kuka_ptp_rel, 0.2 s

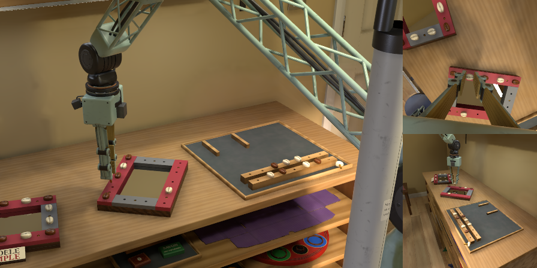R joints -17 55 81 0 43 -35, 903 270 872, 0 0 -100, 79 -61 0, 25. Torso joints 159. Camera -496 745 1681, 79 -44 -43, -48 -88 1

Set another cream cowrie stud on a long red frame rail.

PTP_REL {A1 -0.01, A2 0.06, A3 0.07, A4 -0.01, A5 -0.13, A6 0.01}
GRIP(21.2)
